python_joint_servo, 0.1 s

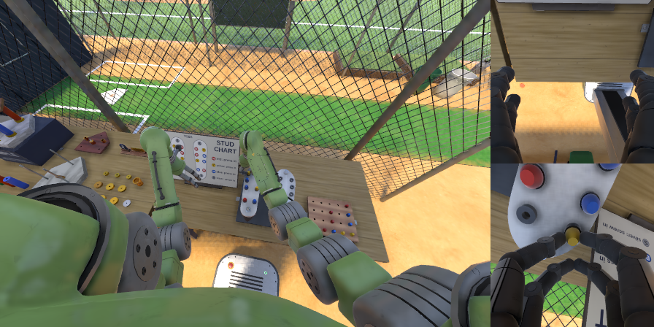R joints -31 28 9 67 139 119 55, 557 80 198, 12 6 -99, -43 90 0, 13, tips 18 -14 146, 18 16 146, -18 8 146, -18 -4 146. L joints 26 -31 77 70 68 -158 133, 397 352 286, 0 0 -100, 0 -100 0, 126, tips 18 74 147, 18 -74 147, -18 -74 147, -18 74 147. Torso joints 822. Base. Camera 104 14 917, 56 10 -83, 18 -98 0
right.servo_j([-0.534, 0.496, 0.160, 1.161, 2.426, 2.071, 0.953])
right.gripper.move(0.013)
right.move_thumb(0.018, -0.014, 0.146)
right.move_index(0.018, 0.016, 0.146)
right.move_middle(-0.018, 0.008, 0.146)
right.move_ring(-0.018, -0.004, 0.146)
left.servo_j([0.453, -0.540, 1.352, 1.221, 1.195, -2.754, 2.313])
left.gripper.move(0.126)
left.move_thumb(0.018, 0.074, 0.147)
left.move_index(0.018, -0.074, 0.147)
left.move_middle(-0.018, -0.074, 0.147)
left.move_ring(-0.018, 0.074, 0.147)
torso.move(0.822)
base.move(0.000, 0.000, 0.000)

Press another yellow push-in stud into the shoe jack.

right.servo_j([-0.534, 0.494, 0.160, 1.162, 2.428, 2.068, 0.954])
right.gripper.move(0.000)
right.move_thumb(0.018, -0.011, 0.145)
right.move_index(0.018, 0.011, 0.145)
right.move_middle(-0.018, 0.003, 0.144)
right.move_ring(-0.018, 0.001, 0.144)
